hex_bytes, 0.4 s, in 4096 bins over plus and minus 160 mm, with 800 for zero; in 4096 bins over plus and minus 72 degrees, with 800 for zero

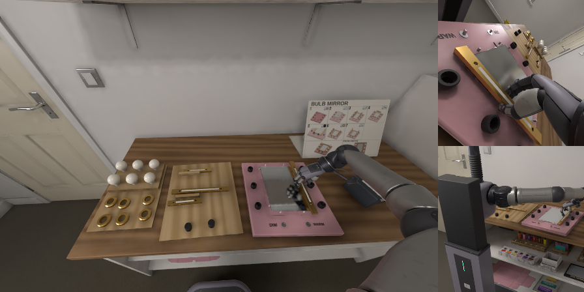R 358 553 352, -1 100 3, -100 -1 -4, 18, tips 13 23 105, 20 54 105, 6 53 106, -8 34 52. Base. Head -3 43. Camera 599, 0 68 73, 100 0 0

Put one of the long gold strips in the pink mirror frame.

7F7800808800800800FB38008107FA8007EF7F78017F07FD8008007EA800800800800800
